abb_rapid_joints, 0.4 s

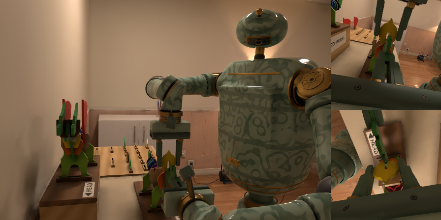R joints 93 1 -89 82 -129 110 -34, 448 64 190, 0 0 -100, 98 -18 0, 45. L joints 37 36 -35 73 -75 101 -126, 462 144 160, -17 -98 1, -98 17 0, 6. Torso joints 329. Base. Camera 745 693 428, -40 -91 -12, -92 40 4
T_ROB_R: MoveAbsJ [93.5,0.8,-89.1,82.4,-129.4,110.0,-33.8], vmax, fine, tool0;
T_ROB_R: g_MoveTo 44.9;
T_ROB_L: MoveAbsJ [37.4,35.6,-35.0,73.5,-75.4,100.7,-126.1], vmax, fine, tool0;
T_ROB_L: g_MoveTo 5.6;
Set_torso [329.3];
Set_base [0.0,0.0,0.0];

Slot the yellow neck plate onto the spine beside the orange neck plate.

T_ROB_R: MoveAbsJ [91.7,0.8,-90.0,82.3,-130.2,108.4,-33.0], vmax, fine, tool0;
T_ROB_R: g_MoveTo 34.9;
T_ROB_L: g_MoveTo 0.0;
Set_base [0.0,-0.1,0.0];
